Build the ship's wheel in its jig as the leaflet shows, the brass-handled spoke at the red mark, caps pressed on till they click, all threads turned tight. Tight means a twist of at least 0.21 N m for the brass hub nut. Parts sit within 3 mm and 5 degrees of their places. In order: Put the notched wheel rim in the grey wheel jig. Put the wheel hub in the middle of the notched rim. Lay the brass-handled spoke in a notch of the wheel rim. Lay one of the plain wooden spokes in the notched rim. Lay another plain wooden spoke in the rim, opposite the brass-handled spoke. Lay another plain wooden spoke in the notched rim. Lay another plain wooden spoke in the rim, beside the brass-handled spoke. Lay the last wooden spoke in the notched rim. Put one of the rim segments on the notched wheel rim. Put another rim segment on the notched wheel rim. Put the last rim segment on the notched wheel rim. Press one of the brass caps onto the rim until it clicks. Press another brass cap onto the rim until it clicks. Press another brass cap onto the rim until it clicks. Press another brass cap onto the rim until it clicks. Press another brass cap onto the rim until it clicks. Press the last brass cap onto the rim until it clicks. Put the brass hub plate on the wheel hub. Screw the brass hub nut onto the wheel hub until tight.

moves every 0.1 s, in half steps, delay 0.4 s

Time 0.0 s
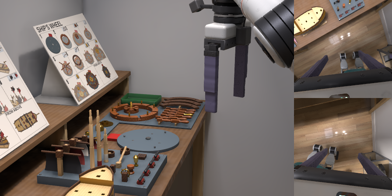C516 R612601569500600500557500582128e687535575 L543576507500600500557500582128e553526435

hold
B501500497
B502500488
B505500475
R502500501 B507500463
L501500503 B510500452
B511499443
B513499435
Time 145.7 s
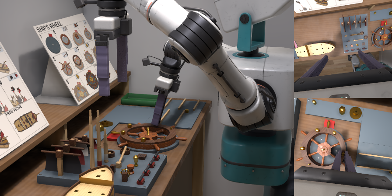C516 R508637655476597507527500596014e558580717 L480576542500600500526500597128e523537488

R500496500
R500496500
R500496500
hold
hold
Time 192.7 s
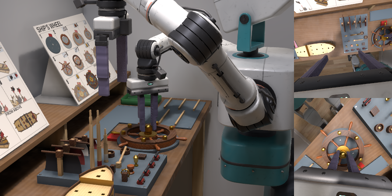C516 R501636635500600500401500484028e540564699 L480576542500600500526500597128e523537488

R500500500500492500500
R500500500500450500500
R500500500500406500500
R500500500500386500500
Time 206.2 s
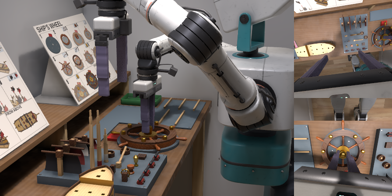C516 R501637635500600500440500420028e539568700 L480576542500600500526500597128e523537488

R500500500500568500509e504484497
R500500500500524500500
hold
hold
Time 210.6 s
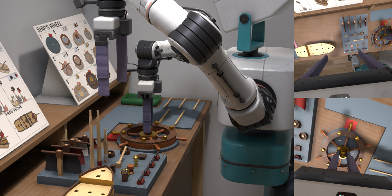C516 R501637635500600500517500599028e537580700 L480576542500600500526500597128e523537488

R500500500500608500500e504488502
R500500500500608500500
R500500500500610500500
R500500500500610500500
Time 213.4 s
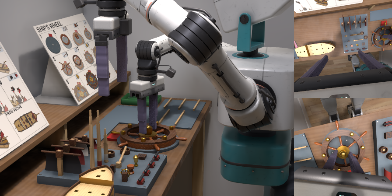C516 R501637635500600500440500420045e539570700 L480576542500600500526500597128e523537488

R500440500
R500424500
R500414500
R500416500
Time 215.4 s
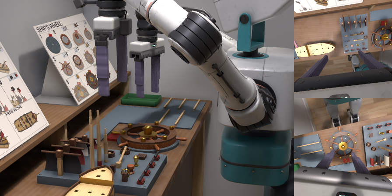C516 R501606635500600500441500419070e542555696 L480576542500600500526500597128e523537488

done
